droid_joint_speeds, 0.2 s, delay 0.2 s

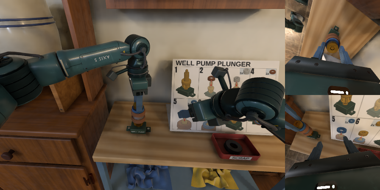R joints 54 43 -41 131 -130 91 41, 468 -135 156, 65 28 -71, 39 -92 0, 68. L joints 98 15 -89 73 -84 96 163, 526 46 139, 0 0 -100, 97 26 0, 46. Torso joints 255. Base. Camera 118 5 443, 84 5 -54, 6 -100 0

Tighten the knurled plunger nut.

[0.00, 0.00, 0.00, 0.00, 0.00, 0.00, 0.00, 0.38, 0.00, 0.00, 0.00, 0.00, 0.00, 0.00, 0.01, 1.00, 0.000, 0.000, 0.000, 0.00]
